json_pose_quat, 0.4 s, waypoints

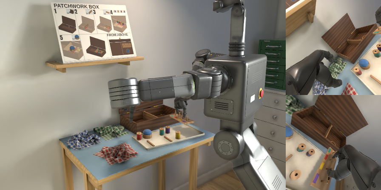R 337 -124 116, -5 -13 -99, 93 -37 0, 25, tips 15 20 124, 15 73 125, 6 45 63, -10 43 56, -22 41 51. L 462 177 171, 26 -22 -94, -73 60 -34, 73, tips 15 -2 125, 24 -90 126, 6 -91 125, -10 -40 66, -21 -39 60. Base. Camera -393 1082 604, 62 -74 -26, -77 -64 -2
{"right": {"position": [0.337, -0.124, 0.116], "rotation": [0.040, 0.826, 0.560, -0.059], "gripper": 0.025, "thumb": [0.015, 0.020, 0.124], "index": [0.015, 0.073, 0.125], "middle": [0.006, 0.045, 0.063], "ring": [-0.010, 0.043, 0.056], "little": [-0.022, 0.041, 0.051]}, "left": {"position": [0.462, 0.177, 0.171], "rotation": [0.074, -0.422, 0.890, -0.156], "gripper": 0.073, "thumb": [0.015, -0.002, 0.125], "index": [0.024, -0.090, 0.126], "middle": [0.006, -0.091, 0.125], "ring": [-0.010, -0.040, 0.066], "little": [-0.021, -0.039, 0.060]}, "base": [0.000, 0.000, 0.000]}

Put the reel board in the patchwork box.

{"right": {"position": [0.398, -0.150, 0.131], "rotation": [0.049, 0.669, 0.740, -0.049], "gripper": 0.010, "thumb": [0.015, 0.029, 0.123], "index": [0.016, 0.064, 0.124], "ring": [-0.010, 0.043, 0.057]}, "left": {"thumb": [0.016, -0.003, 0.124], "index": [0.024, -0.091, 0.126]}}
